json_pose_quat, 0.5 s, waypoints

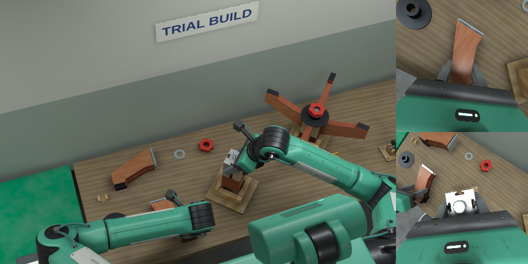R 573 -81 956, 37 38 -85, 71 -71 -1, 56. L 492 112 839, 43 17 -89, 34 -94 -1, 49. Base. Camera -244 327 2368, 55 -20 -81, -32 -95 2
{"right": {"position": [0.573, -0.081, 0.956], "rotation": [0.108, -0.888, -0.368, -0.253], "gripper": 0.056}, "left": {"position": [0.492, 0.112, 0.839], "rotation": [0.045, -0.957, -0.168, -0.234], "gripper": 0.049}, "base": [0.000, 0.000, 0.000]}

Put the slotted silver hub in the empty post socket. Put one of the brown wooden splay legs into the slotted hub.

{"right": {"position": [0.573, -0.081, 0.936], "rotation": [0.107, -0.890, -0.364, -0.254], "gripper": 0.046}, "left": {"position": [0.492, 0.113, 0.838], "rotation": [0.048, -0.957, -0.167, -0.232], "gripper": 0.039}, "base": [0.000, -0.001, 0.000]}
